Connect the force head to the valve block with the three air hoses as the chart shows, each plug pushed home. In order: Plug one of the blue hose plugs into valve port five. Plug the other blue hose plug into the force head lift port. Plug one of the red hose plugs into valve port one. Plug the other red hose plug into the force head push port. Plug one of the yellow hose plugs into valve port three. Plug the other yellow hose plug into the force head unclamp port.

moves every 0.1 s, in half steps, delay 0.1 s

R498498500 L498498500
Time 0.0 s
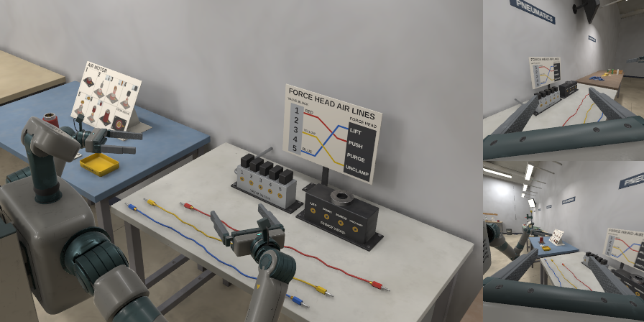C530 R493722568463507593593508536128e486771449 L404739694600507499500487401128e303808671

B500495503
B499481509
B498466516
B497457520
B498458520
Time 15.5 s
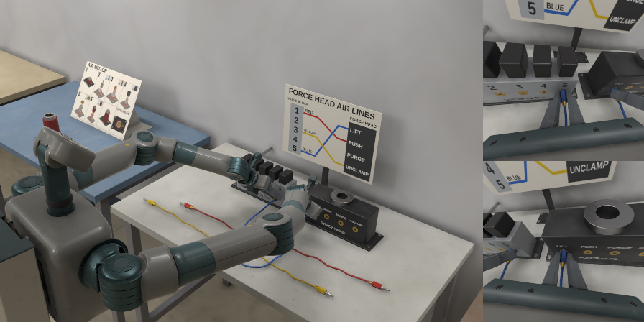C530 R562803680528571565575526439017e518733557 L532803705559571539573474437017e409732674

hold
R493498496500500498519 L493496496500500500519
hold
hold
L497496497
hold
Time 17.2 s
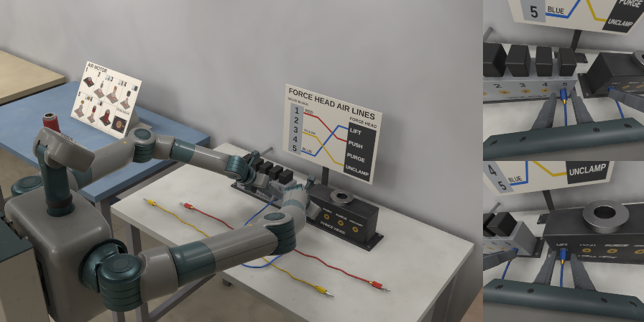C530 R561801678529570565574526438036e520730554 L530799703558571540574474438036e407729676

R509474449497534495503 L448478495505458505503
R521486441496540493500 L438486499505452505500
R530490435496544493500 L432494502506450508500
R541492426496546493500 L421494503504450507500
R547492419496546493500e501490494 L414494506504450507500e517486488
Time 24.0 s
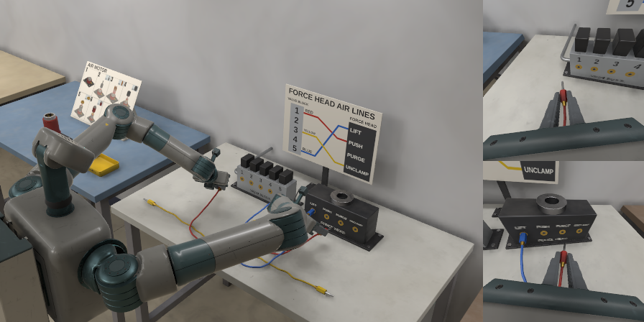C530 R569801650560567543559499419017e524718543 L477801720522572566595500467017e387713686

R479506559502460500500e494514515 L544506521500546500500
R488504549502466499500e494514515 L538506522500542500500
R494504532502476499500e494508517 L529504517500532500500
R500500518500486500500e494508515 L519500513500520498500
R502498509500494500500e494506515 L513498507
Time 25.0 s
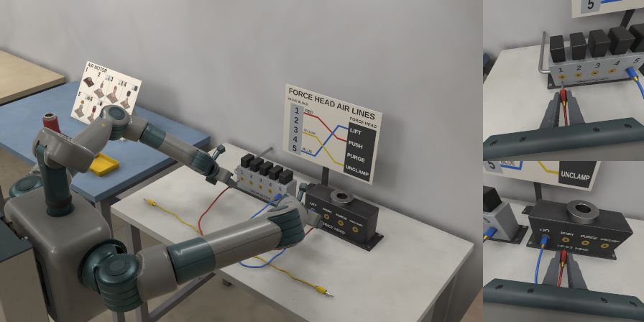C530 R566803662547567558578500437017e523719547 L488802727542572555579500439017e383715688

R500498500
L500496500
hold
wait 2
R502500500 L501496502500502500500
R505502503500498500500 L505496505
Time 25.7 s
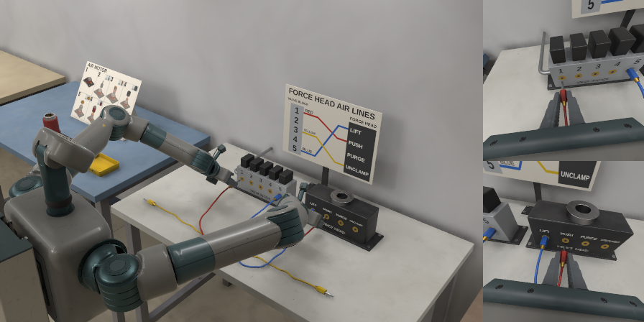C530 R567803663547567558578500437017e523720547 L488802727542572555579500439017e383715688

R510502511 L509496513
R515500516e491524518 L515496516500502500500
R519498523e490532524 L519496523e518522494
R522496526 L522496528e517534496
R524498529 L525496531
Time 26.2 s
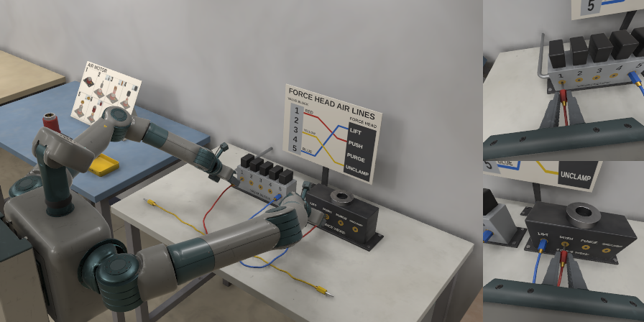C530 R570803666546567558578500438017e522722550 L491802730542573554579500438017e385716688

R525498531 L525496533
R527498533 L527496533
R525498531 L527496531
R524498529 L525498531
hold
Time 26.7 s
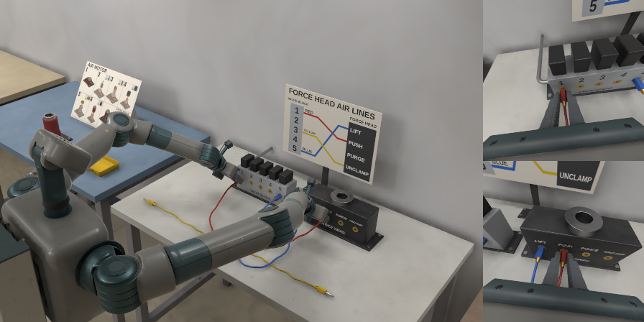C530 R573803670545568557578500438017e518726556 L494802734542573553578500438017e388720686

R503498505 L504496507
R495498495 L495496495
R494498492 L494496492
L494494492503500497500
L495494495
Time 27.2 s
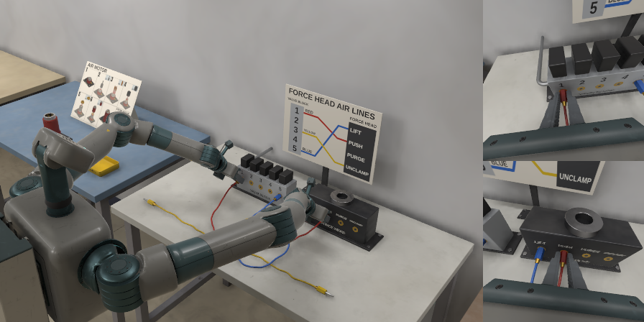C530 R573803671546567558578500438017e519726555 L495802735543572554578500438017e388721687

hold
hold
R497498495502500499519 L495494495500500500519
R495498495
hold
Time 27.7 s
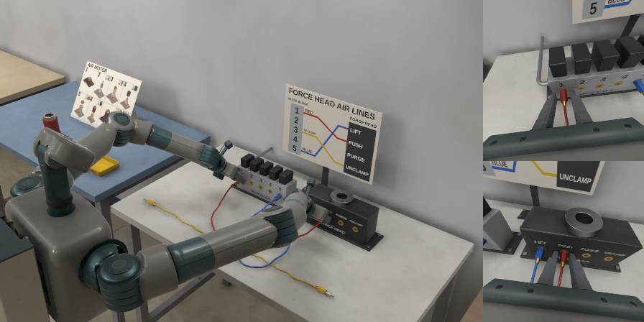C530 R573803670546567558578500438036e519725555 L494802735543572554578500438036e387720687

R497498497500498500500 L499498498
hold
hold
R497498497500500500500
R497496497
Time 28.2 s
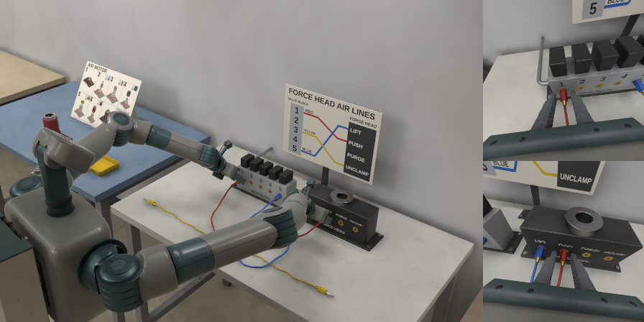C530 R573803670546567558579500438036e520725554 L494802735543572554578500438036e386720687

hold
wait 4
R497500495
L499498496
hold
R499498498
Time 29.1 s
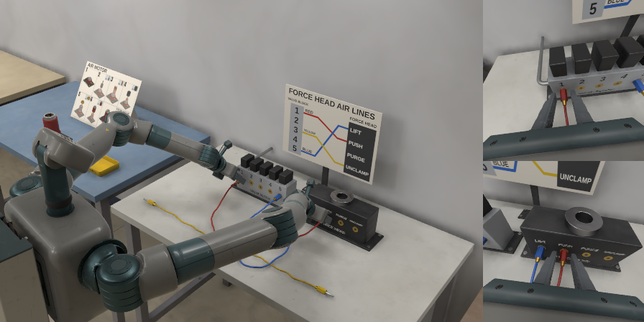C530 R573803670546567558579500438036e520725554 L494802735543572554578500438036e387720687

hold
hold
hold
R490484489 L494486492
R486472480500504500500 L487472486500498500500
R481462469500512500500 L479460478500490500500e496472499
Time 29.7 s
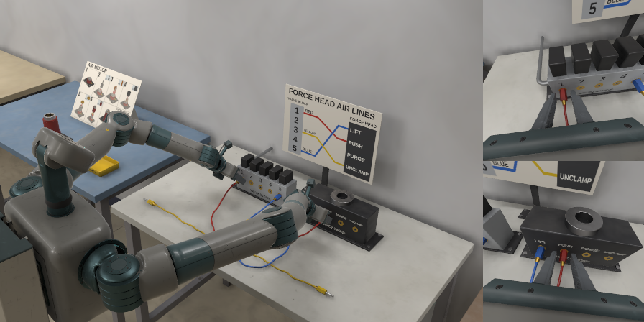C530 R573803670546567558579500438036e520725554 L494802734543572554578500438036e386720687

R479460458500522500503 L467458473500480500503
R481468450500534500500 L457466473500466500500
R485478443500542502500e497476503 L446478476500458502500
R489486436500548502500 L435488480500452502500
R491490426498550501500 L422492481500450502500
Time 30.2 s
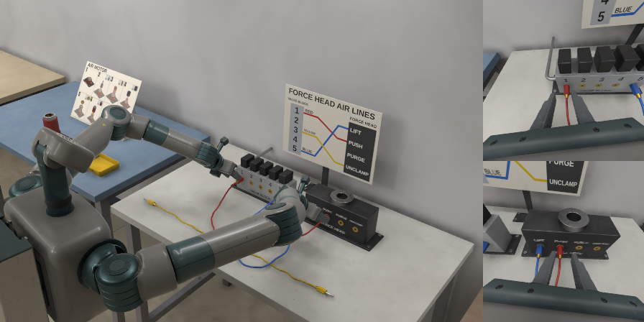C530 R569797662555567550568500426039e522719550 L488795730535572560587500450039e385714687

R490494415498550501500 L411494478500450500500e505490497
R492494407498550501503 L401498476500448500503e500490498
R491498401500550502500 L391500475500448502500
R493502395500552502500 L384502476500448502504
R491504393500552502500e501492494 L378504476498448501500
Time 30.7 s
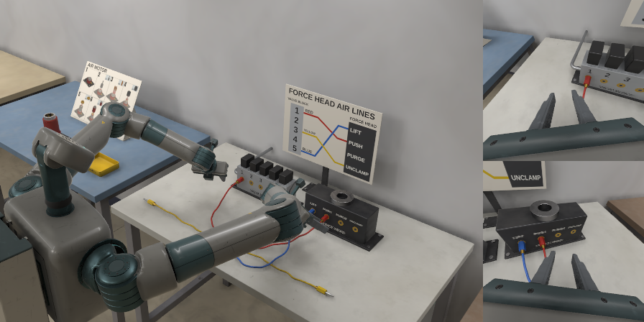C530 R568796646567568529539500408042e522715548 L470795726512572568599499483042e384711687

R490504390498552501503 L374506477498450501500
R489506386498550501500 L370510476498448501500
R489508384498550501500 L368512476500448502503e470506511
R491512385499550504500 L369514472500448502500
R491514387499552504500 L371514472500448502500
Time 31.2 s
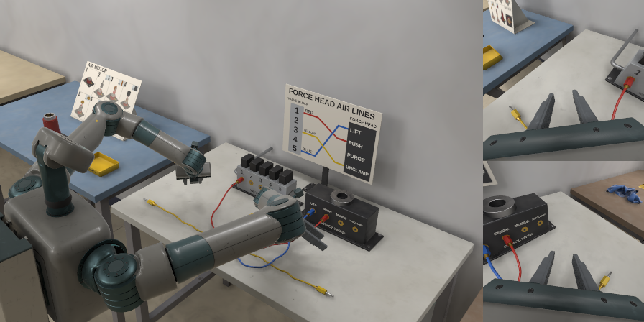C530 R566797624573569503504501400045e523713544 L445796721488573567598499519046e377711690

R490518390499552504500 L375518473500448502500
R487518394500552502504 L377522474498448501503
R487520400500550502500 L385522474498450500500e464522512
R487522408500548502500 L395522474498452500500e467520510
R488520421500542502500 L413520477500456500500e478518507
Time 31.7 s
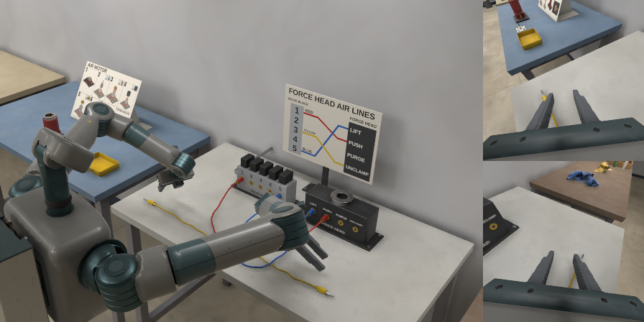C530 R564800602568570479469501405049e526716540 L420800716465573558585499552049e368714693

R491518438500536502500 L431518479500464502500
R492512459500524502500 L454512485500474502500
R494508474500516500500 L471508491500484502500
R497502487500508500500
R498500493 L493500496500496500500
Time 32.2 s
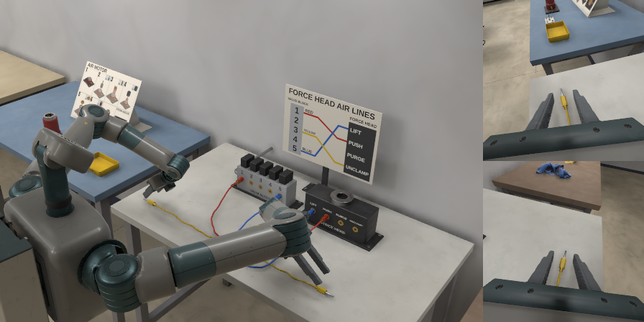C530 R562804590560571464448500415049e527719538 L407804713452573548571500571049e363717694

hold
hold
R499498498
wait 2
R500516498500500500496e496510516 L500514498500500500496
R500532500500500500489 L500530500500500500489
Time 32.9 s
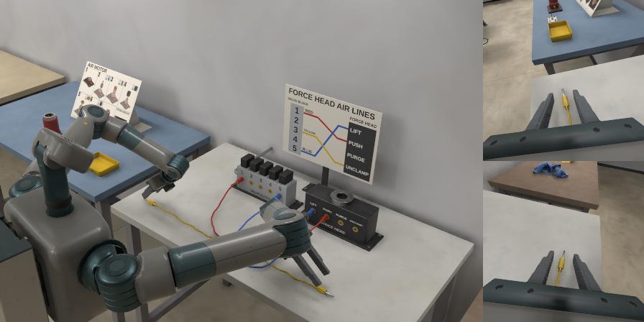C530 R562804590560571462447500415049e527719538 L406804712451574547570500572049e363717694

R500552500 L500548500
R500560500 L500556500
R500552498 L500548498
R499538498 L499536498
R499518498
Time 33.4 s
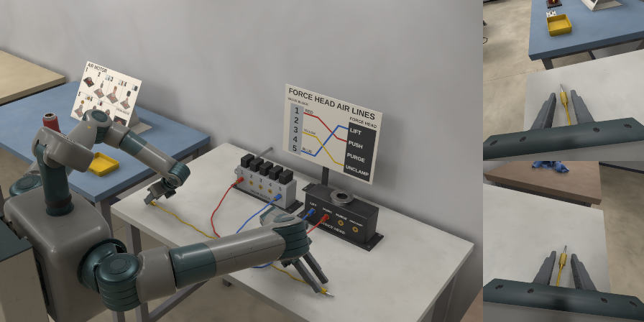C530 R563814590560571462446500416038e526724540 L406813713451573547570500572038e366722694

R497508497500498500497 L499508498500500500497
hold
R499500498500500500465 L500500498500500500464
hold
hold
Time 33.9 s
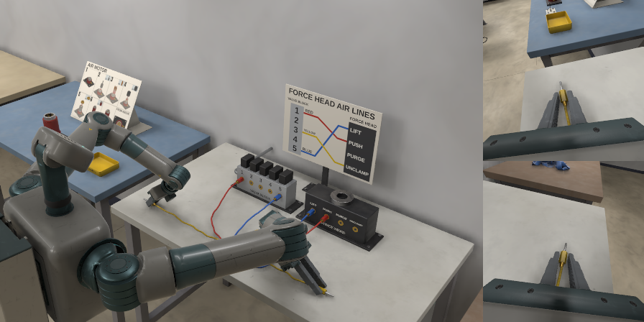C530 R562816590560571462447500415017e526726541 L406815713451573547569500572018e366724694

R500500500
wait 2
R502492500502498500500 L500490498500502500500
R501484502502494500500 L504478499500506500500
R506470510500484500500 L518458500500516500500
R508460516500474500500 L535442498500526498500
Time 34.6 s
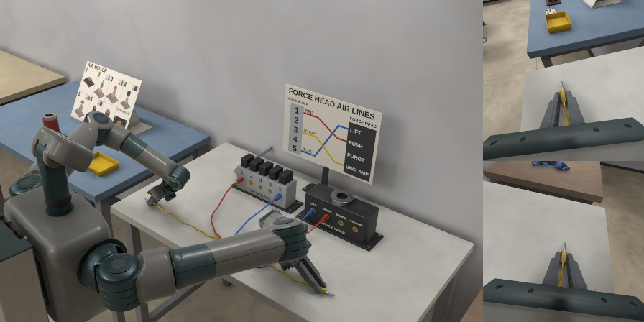C530 R563815590560571463447500415017e526726540 L407815713451573548570500571017e366723694

R515456524500464500500 L554432497500538500500
R519458533500458500500 L573432495500544500500
R523462543500454500500 L590436493500548500500e536458486
R527466548500454500500e502470482 L603442490500548500500e543458484
R528470554500452500500 L614448489500550498500e546462482
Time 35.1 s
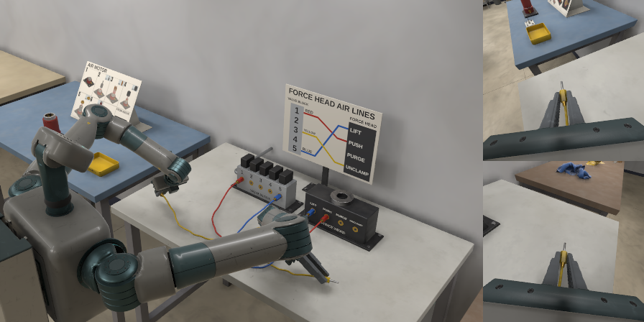C530 R566808596567571478469500405017e527719536 L418803713465574558586500552017e368715693

R529472557500452498500 L621454486500550498500e552470480
R528476561500452498500 L629460486500550498500
R530478563500452498500 L633466485500550500500
R532482563500452500500 L639472487500550500500
R531484565502452500500 L639480487500550498500
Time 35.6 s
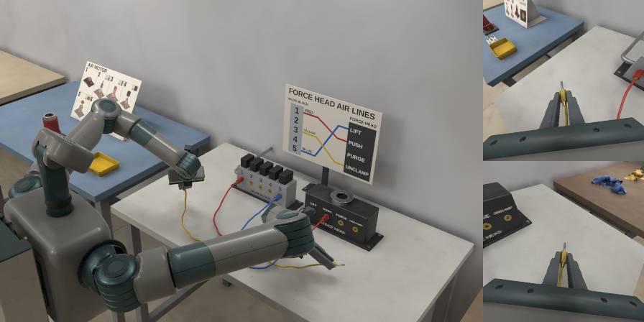C530 R572803608571570501502499400017e528715532 L443794710487574566598500519017e378709689

R531488567502452500500 L639488487500550498500e557500477
R530490569502452499500 L639494487500552498500e555502476
R530494569502452499500 L637500488500552498500
R531498567502452499500e501512502 L632508491500550498500
R531500565500452500500 L627516494500550498500
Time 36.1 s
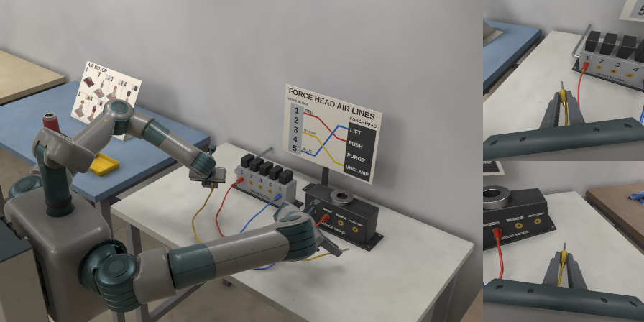C530 R579801622567570524535500406017e529715529 L472792708510574567599501484017e389708684

R529500565500452500500e501522504 L620524499500550498500
R528502562500452500500e503538505 L609532502500550498500
R525504560502452500500e502538509 L598536505501550496500
R523506551502456499500e499530514 L578540509499546498500
R520504544502460499500 L561538511500540498500
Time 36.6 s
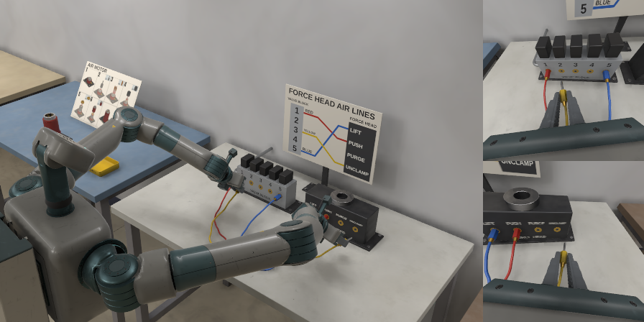C530 R585802635555571545564499423017e529719529 L496797708532574560587501452017e397714681

R515500532502472499500 L540528512499528498500
R511498521 L524518510500518498500
R505496514 L510508509
R502496509 L504502507
R502496507 L502500507
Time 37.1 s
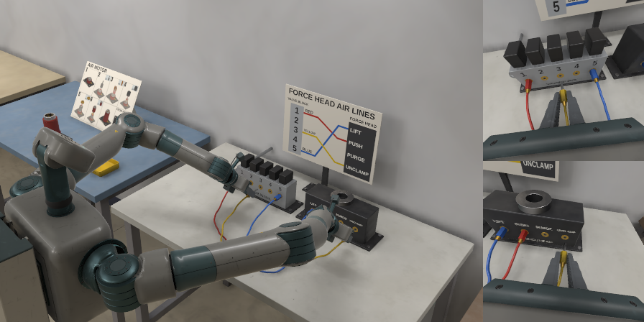C530 R589803642546570555577500436017e529721531 L506802710544573552576500435017e398719681

R503498505 L504498507
R501498504
R500498502 L501498504
hold
R498498500
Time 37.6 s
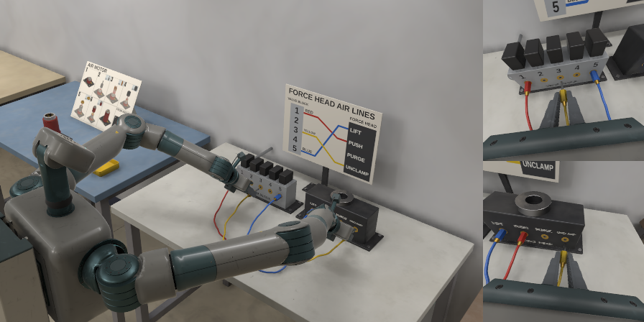C530 R590803643546570555577500436017e528722533 L507803711544573552576500435017e398720681

hold
hold
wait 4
R494496499
hold
hold
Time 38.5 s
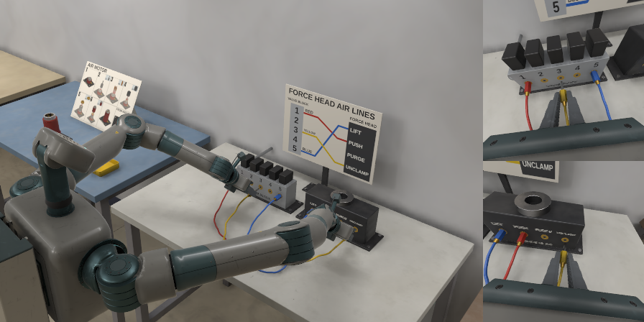C530 R590803644546570555577500436017e528722534 L507803712544573552576500435017e398720681

L496496499
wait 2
R500498502500496500500 L499496504
R503500505 L502496507
R507502512500496498500 L509496515
R512500517 L514498518
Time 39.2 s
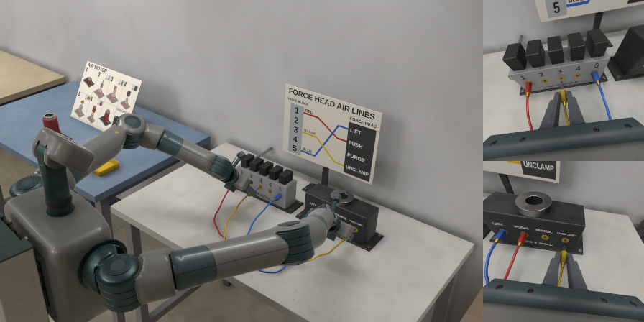C530 R590803644545570556578500437017e528722534 L507802712544573552576500435017e398720681

R515500522 L519498523
R520498528 L520498528
R521498530 L523496532e529514482
R523498532 L523498532
R523498532 L525498533
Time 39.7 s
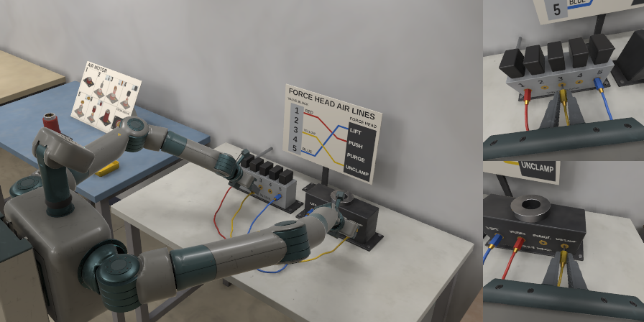C530 R594803648545570556578500438017e526726540 L511802717544574551576500435017e401721679

R523498530 L523498530
R522498528 L521498530
L516498520
R501498504 L503496505
R493498494 L495496495
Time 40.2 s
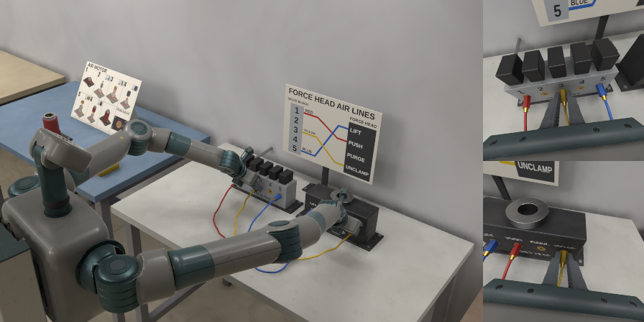C530 R597803652544571555578500438017e523731546 L513802720543575551576501435017e405723677

R492498492 L493496494
L493496494
hold
hold
hold
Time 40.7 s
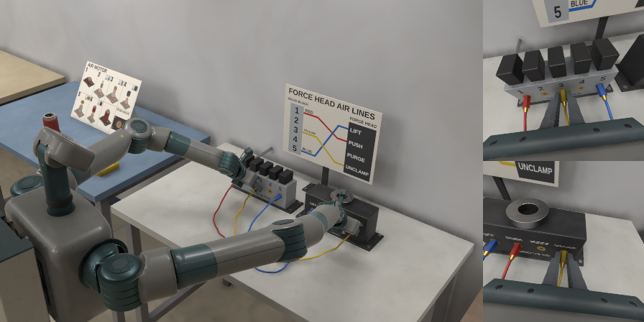C530 R597803652545570556578500438017e525728543 L513803720544573552576500435017e403722678

R493498496500498500519 L495496497500500500519
hold
hold
hold
R495492495 L495494497
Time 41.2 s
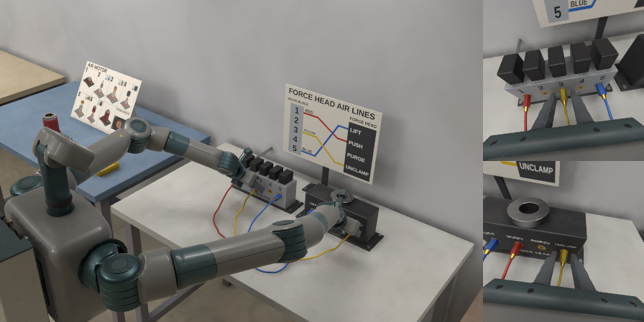C530 R596803651544570556579500438036e525728543 L513802719544573552576500435036e403722678

R490482491 L492484492
R482464479502500500506 L482464481500500500506
R469442466e512440458 L473442469
R460424451500500500514e514424442 L461424457500500500514
R450412442 L455410448e462430511
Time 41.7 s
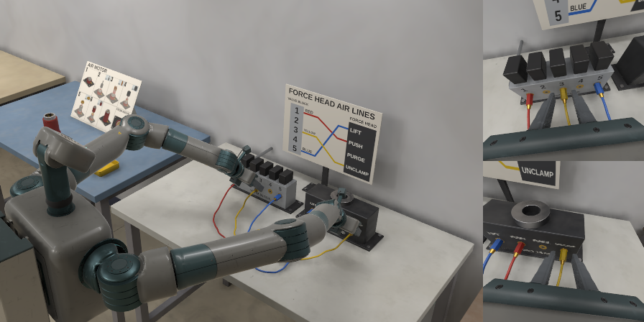C530 R595799649544570557579500438042e527723539 L511798717544573552576500435042e400718680

R448412436500500500515e516436417 L450406444498500500515
R446410435500500500500e516452411 L448406442
R453420441500500500505 L453416447498500501505
R462434454 L463434458500500502500
R473456469 L474456473
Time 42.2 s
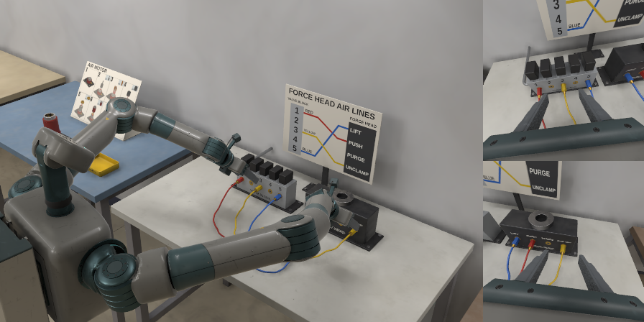C530 R585782637545569557578500438076e530709521 L502780706545573552576500435076e391703682

R483476484 L485478486
hold
hold
hold
hold
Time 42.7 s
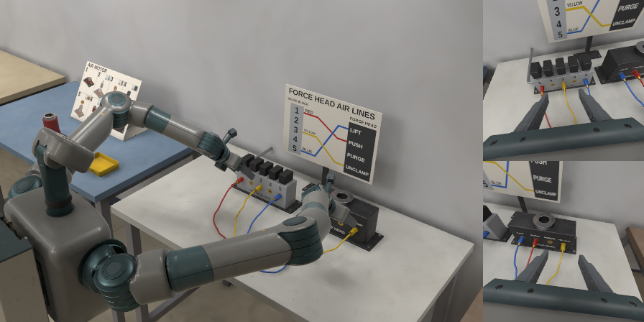C530 R582777633545569557579500438076e530706515 L499775703544574552576500435076e389699682

hold
hold
hold
hold
hold
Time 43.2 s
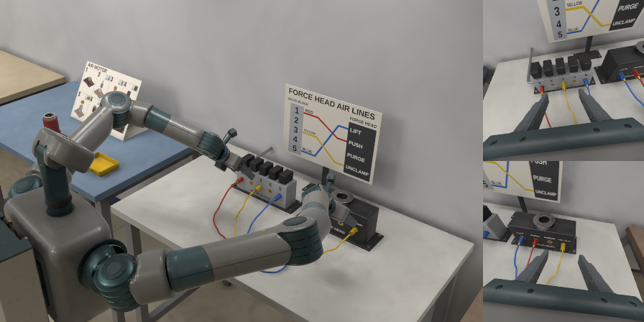C530 R582777633545569557579500438076e530706515 L499774703544574552576500435076e389699682

hold
hold
hold
hold
hold
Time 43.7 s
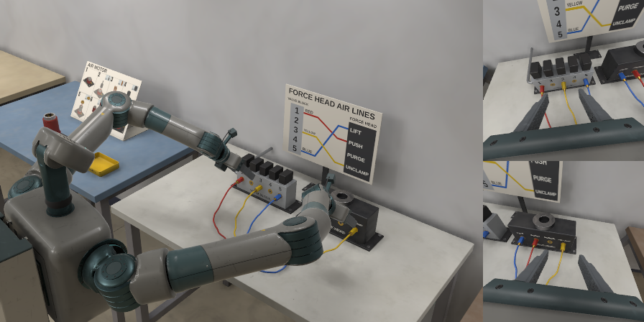C530 R582777633545569557579500438076e530706515 L499775703544574551576500435076e389699682

done
